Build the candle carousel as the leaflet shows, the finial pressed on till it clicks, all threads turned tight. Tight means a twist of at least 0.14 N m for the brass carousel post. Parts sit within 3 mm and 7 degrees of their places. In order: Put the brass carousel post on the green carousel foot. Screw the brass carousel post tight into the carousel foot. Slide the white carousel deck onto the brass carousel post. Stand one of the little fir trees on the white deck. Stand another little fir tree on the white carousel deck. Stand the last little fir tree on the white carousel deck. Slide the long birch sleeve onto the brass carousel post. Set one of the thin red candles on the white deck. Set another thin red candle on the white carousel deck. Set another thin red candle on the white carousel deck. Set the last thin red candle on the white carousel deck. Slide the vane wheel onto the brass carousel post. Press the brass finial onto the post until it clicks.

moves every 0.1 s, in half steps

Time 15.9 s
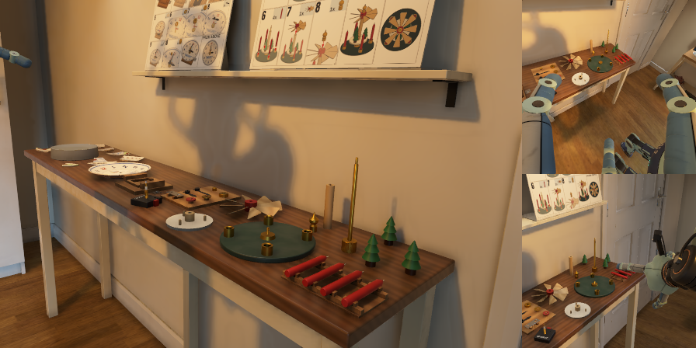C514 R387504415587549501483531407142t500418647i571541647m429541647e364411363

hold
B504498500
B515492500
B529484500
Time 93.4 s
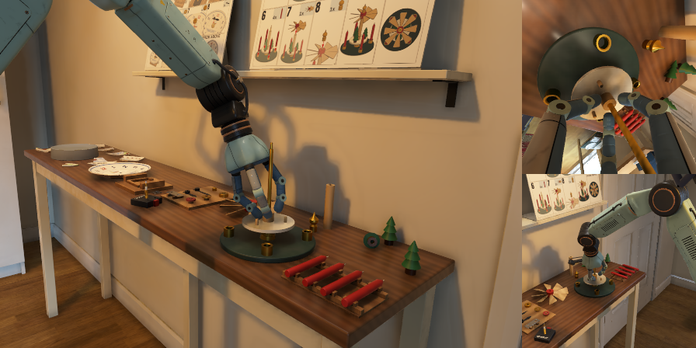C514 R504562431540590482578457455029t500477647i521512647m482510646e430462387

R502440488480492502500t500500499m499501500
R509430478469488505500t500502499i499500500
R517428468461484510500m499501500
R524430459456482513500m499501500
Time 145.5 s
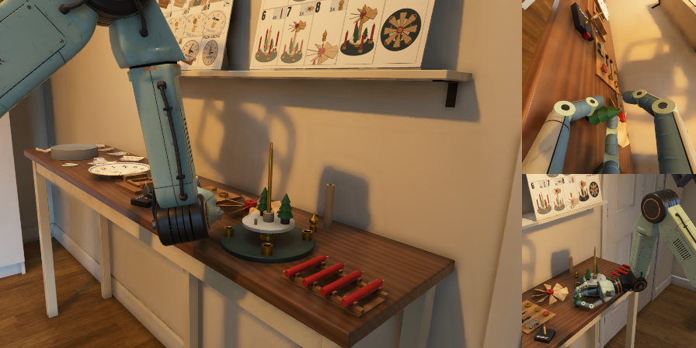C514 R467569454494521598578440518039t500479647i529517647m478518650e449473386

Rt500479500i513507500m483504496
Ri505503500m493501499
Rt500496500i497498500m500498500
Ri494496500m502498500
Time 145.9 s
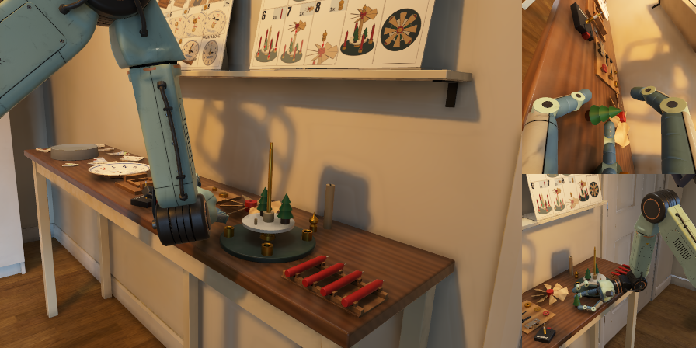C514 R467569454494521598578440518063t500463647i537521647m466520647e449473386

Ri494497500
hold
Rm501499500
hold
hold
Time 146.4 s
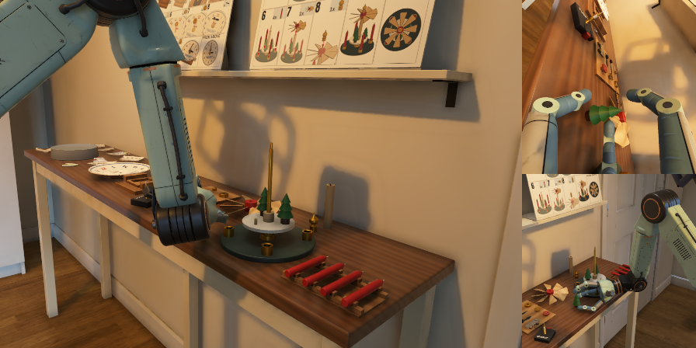C514 R467569454494521598578440518059t500463647i532519647m468519647e449473386

R501494490
R502486475
R504480463
R503478459
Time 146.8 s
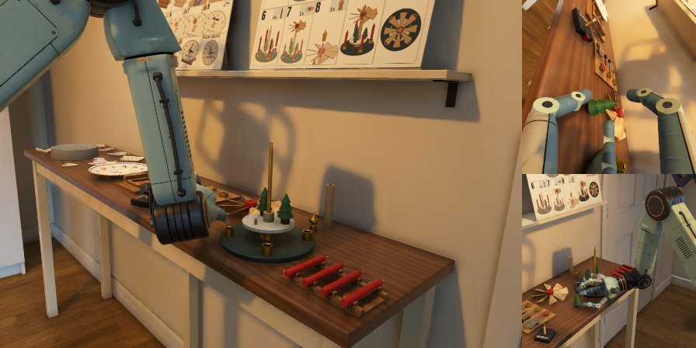C514 R468566448494521598578440518058t500463647i532519647m468519647e448471382

R502480463
R501484471
hold
R501498498
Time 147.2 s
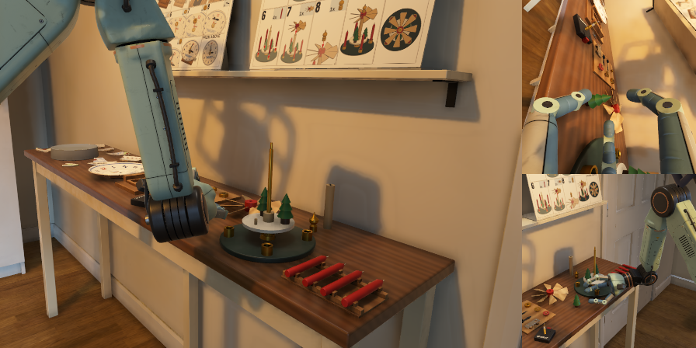C514 R468563443494521598578440518058t500463647i532519647m468519647e447468378

hold
hold
R500498500496498494500t500506500i494496500m505497500
R500494500489496488500t500512500i489493500m511494500
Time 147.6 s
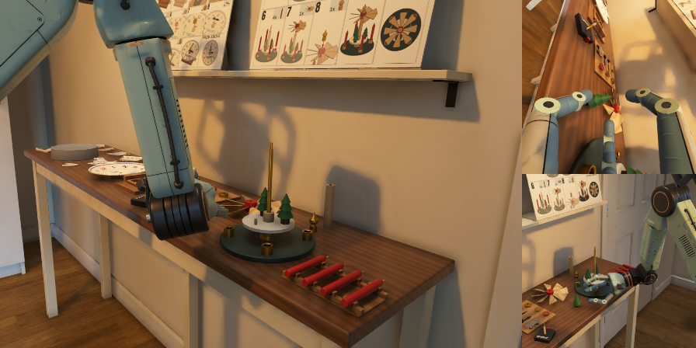C514 R468563443493523597576438520052t500466647i529517647m470517647e446467378

R498490499480494483500t500512500i489493500m511494500
R497488501472490476500t500503499i496497498m504498499
R497484501468488470500t500508497i489494495m510494496
R497484501464490467500t500503499i496498498m504498498
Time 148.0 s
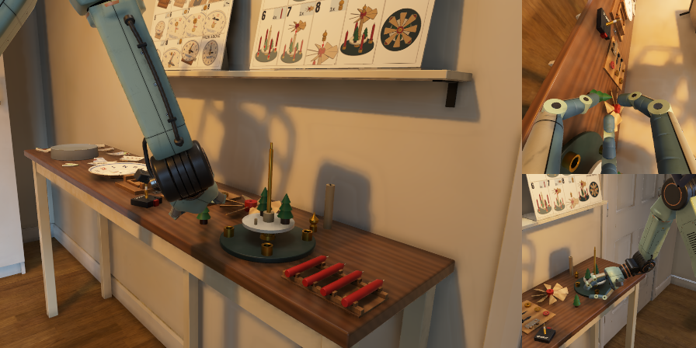C514 R467561443493545589561431539028t500477645i518510644m481511645e434459375

R497484501465490465500t500508498i490495497m510494497
R495484503465490465500t500511496i487492494m513492494
R492486499465490465500t500497501i504502502m496502502
R490488497466490464500t500494503i509505504
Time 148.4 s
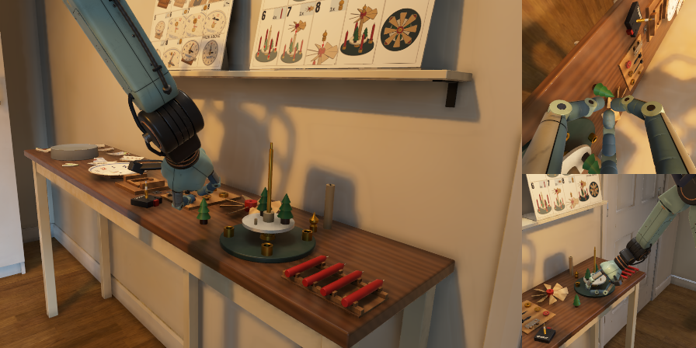C514 R466559443502567574538431561017t500481644i513507643m486508644e419451370

R492490498471490465500
R496492501476492469500m496502502
R500500506483496475500
R502508513490498484500
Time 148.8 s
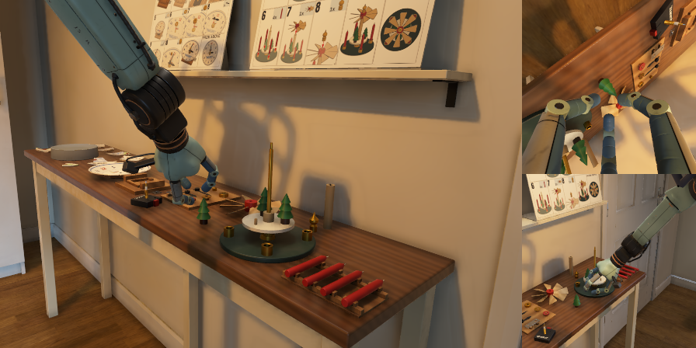C514 R466558443514576563520435573030t500477646i520511646m480511647e411448366

R504514514494498492500
R504518514
R503514509
R501508504
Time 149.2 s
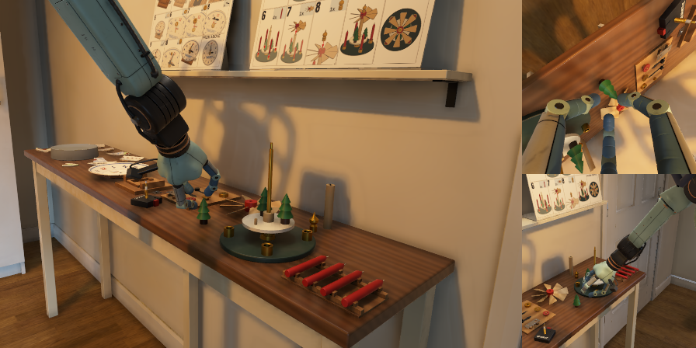C514 R467561446515577562518436575030t500477646i520511646m480511647e413449368

R499502502
hold
hold
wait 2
R501512509
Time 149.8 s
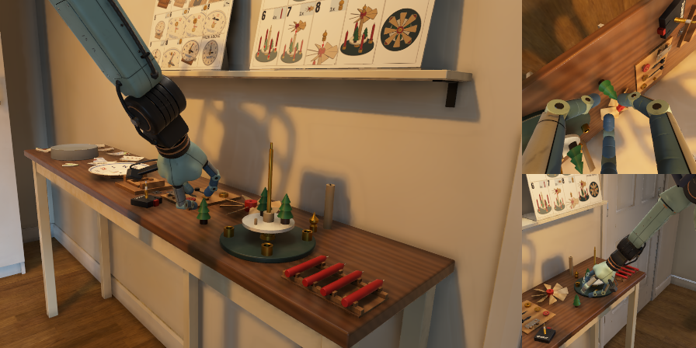C514 R467562446515577562518436574030t500477646i520511646m480511647e414449368

R505526518
R506536525
R508538528
R507532523
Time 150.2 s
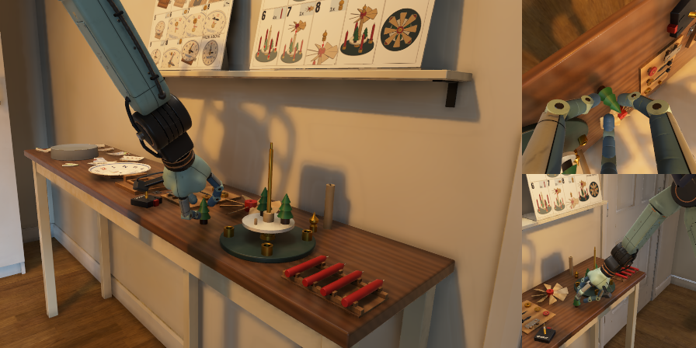C514 R468569452515577562518436575030t500477646i520511646m480511647e420453375

R505522518
R501510509
hold
hold
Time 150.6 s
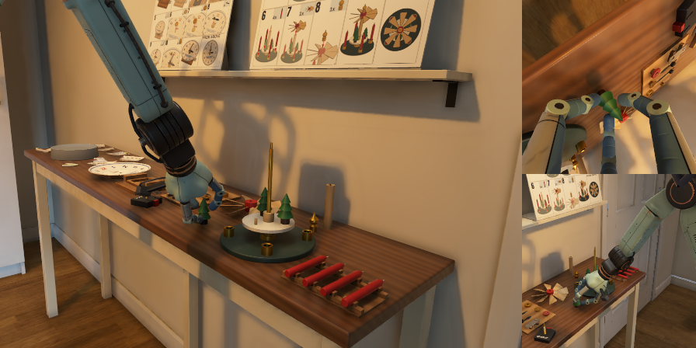C514 R469571453515577562518436574030t500477646i520511646m480511647e422454378

hold
Rt500505500i497498500m505498500
hold
Rt500505500i496498500m505497500
Rt500505500i496498500m505497500
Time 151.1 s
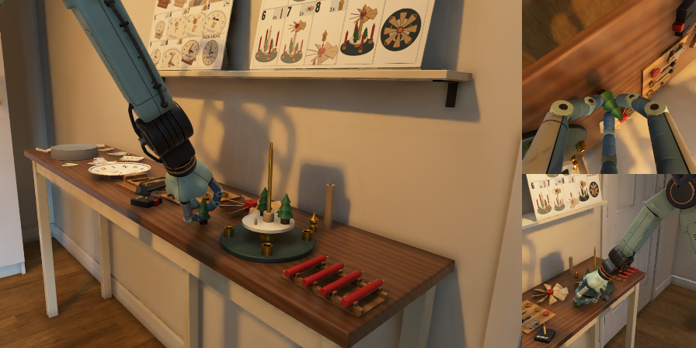C514 R469571453515577562518436574022t500482646i517510646m484510647e422454378

Rt500505500m505497500
Rt500505500i499499500m501499499
Rt500505500i501500500m500500499
Rt500501499i497498499m504497498
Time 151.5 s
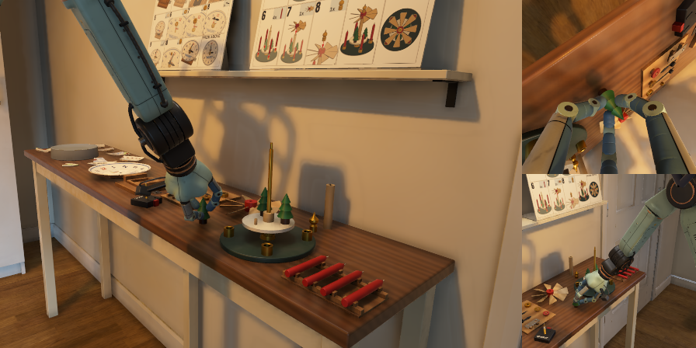C514 R469571453515577562518436574016t500487647i517509647m485508647e422454378

Rt500503498i493496497m509495497
Rt500503497i492496496m509495496
hold
hold
hold
